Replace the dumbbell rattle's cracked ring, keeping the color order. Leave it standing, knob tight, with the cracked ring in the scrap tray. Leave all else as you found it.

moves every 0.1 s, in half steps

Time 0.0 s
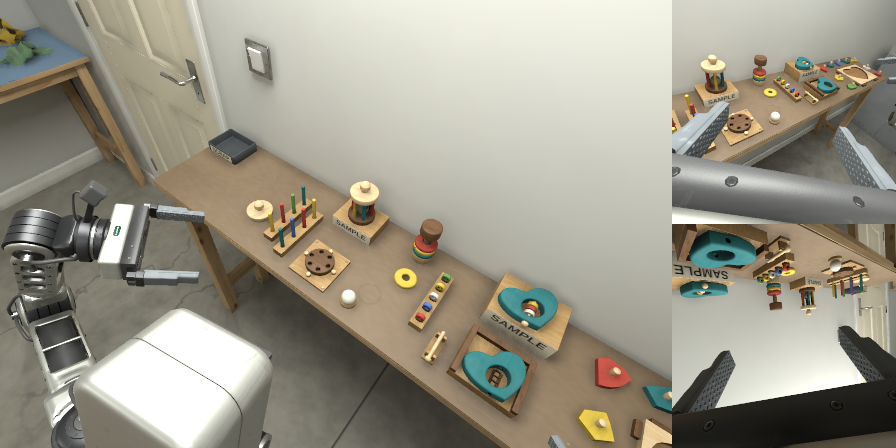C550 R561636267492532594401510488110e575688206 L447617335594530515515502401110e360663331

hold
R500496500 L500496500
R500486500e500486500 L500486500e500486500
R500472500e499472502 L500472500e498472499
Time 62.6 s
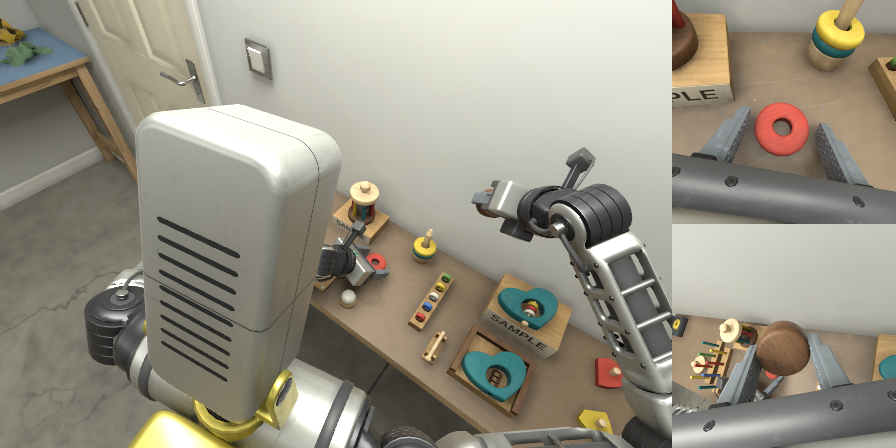C550 R571611355496568573593528478048e597613260 L531683372565564540552500415069e427657373

hold
hold
hold
L500500500500500500488
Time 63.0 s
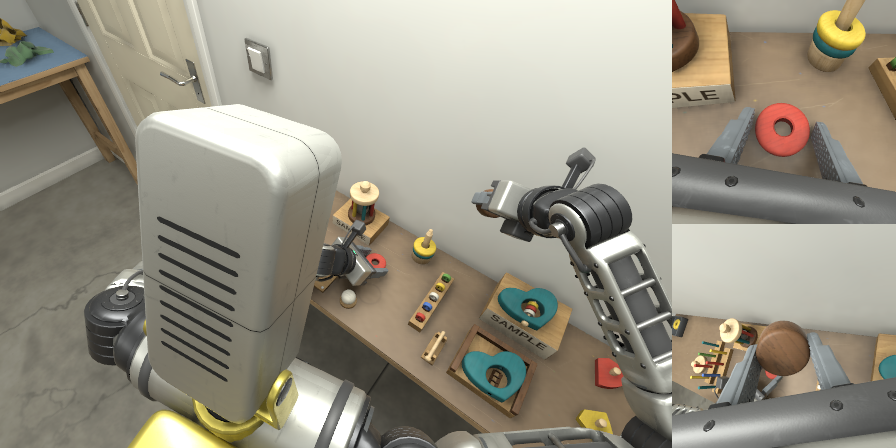C550 R571611355496568573593528478048e597613260 L531683372565564540552500415061e427657373

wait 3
L500500500500500500494
hold
hold
L501488498
L503472499
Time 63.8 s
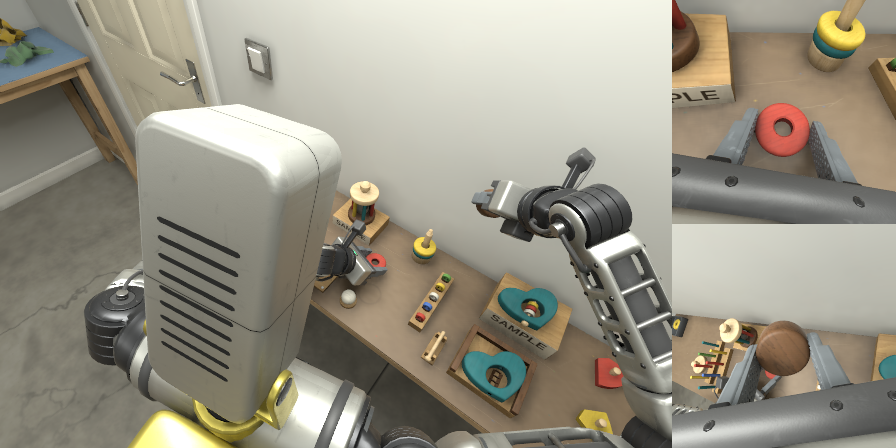C550 R571611355496568573593528478048e597613260 L531683372565564540552500415054e427657373

L511450500500504500500
L522430501500508500500
L537420501500512500500
L551418498500516500500
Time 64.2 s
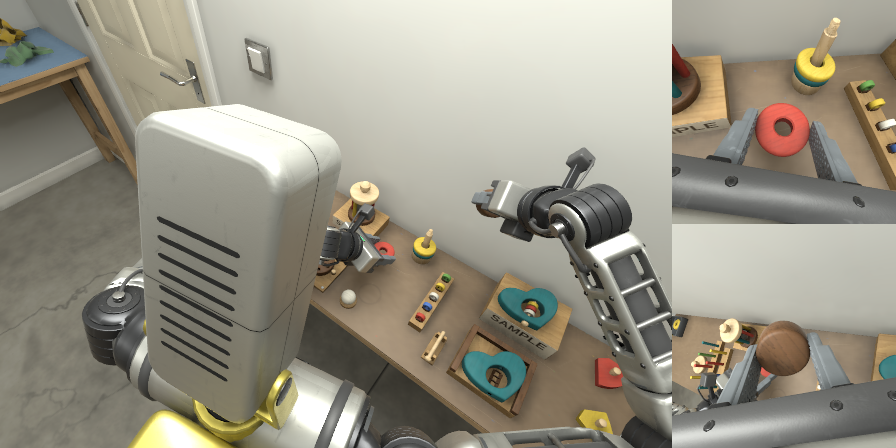C550 R571611355496568573593528478048e597613260 L535669372567564537548500412054e432650375

L553422499500516500500
L546430500500514500500
L532448501500510500500
L520468500500506500500
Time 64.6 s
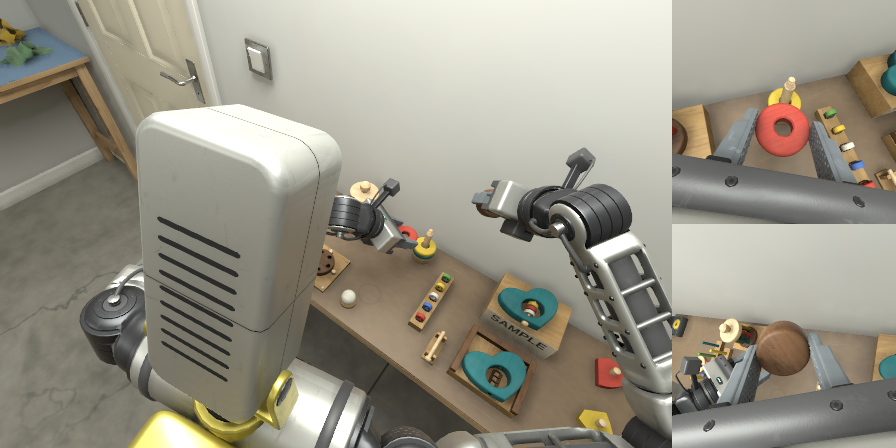C550 R571611355496568573593528478048e597613260 L545655372570564530539500408054e441641376

L509486499
hold
hold
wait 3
L498502499
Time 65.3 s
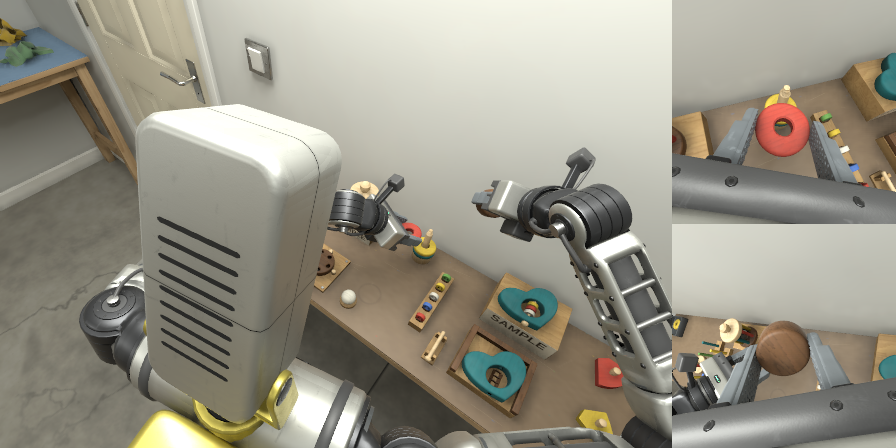C550 R571611355496568573593528478048e597613260 L546652372571564529537500407054e442640376

hold
hold
hold
L513500506
L528500512
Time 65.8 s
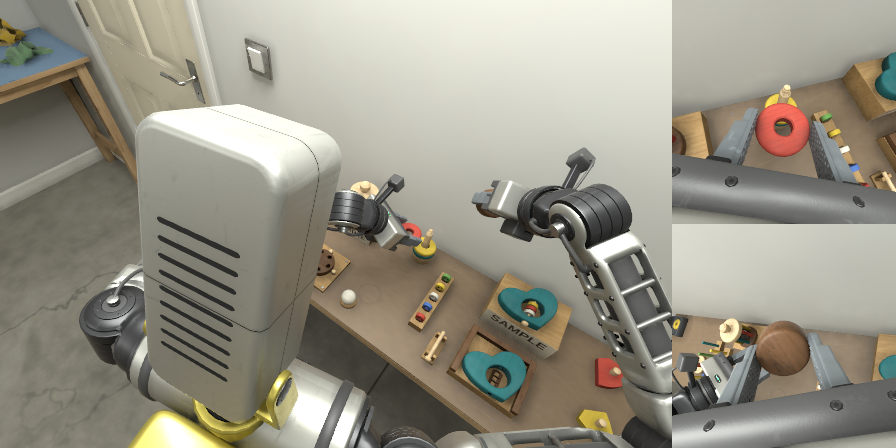C550 R571611355496568573593528478048e597613260 L547652372571565529537500407054e443640376

L549500519
L561502524
L556508522
L539516517
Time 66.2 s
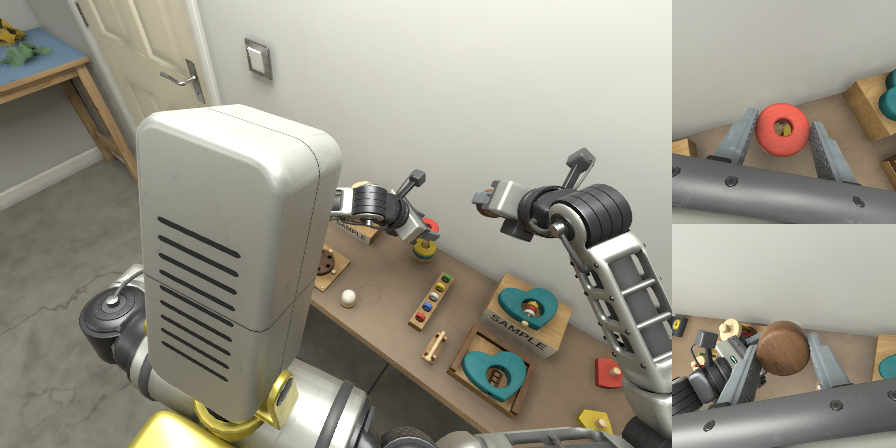C550 R571611355496568573593528478048e597613260 L559653377571565529537500407054e452638373

L520522509
L506526502
L500530500
L500534500
